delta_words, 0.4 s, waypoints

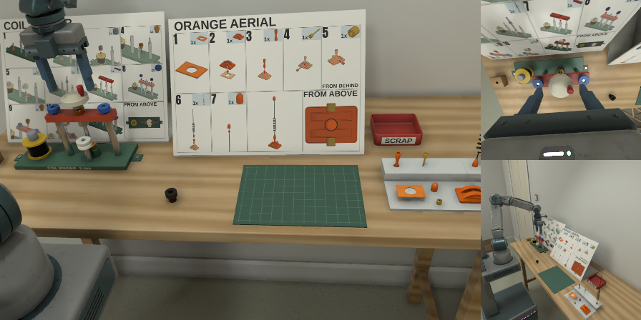R -387 381 826, 0 100 0, 99 0 -11, 73. Camera 572, -5 59 81, 100 9 0

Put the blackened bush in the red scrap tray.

R right 39 up 32 near 32 tipaway 0
